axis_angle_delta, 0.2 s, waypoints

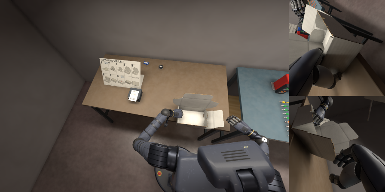R 462 -279 945, 72 37 -59, 3 83 56, 27, tips 15 26 124, 21 67 125, 4 68 125, -13 68 122, -28 70 109. L 463 128 862, 45 0 -89, 1 100 0, 3, tips 16 -42 122, 21 -60 124, 3 -60 124, -13 -59 121, -27 -61 110. Base. Camera 44 220 2022, 42 19 -89, 23 -97 -10

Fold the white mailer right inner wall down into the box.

right position: 0.0 2.0 -1.4; rotation: 0.96 0.05 -0.26 0.7; thumb: 0.0 0.0 0.0; little: 0.0 0.0 0.0
left position: 0.0 0.0 0.0; rotation: -0.97 -0.25 -0.01 0.2; gripper: 0.0; thumb: 0.1 -2.6 -1.4; index: 0.0 1.5 -0.5; middle: 0.1 0.9 -0.5; ring: 0.0 0.4 -0.1; little: 0.0 0.0 0.0
base: 0.0 0.0 0.0
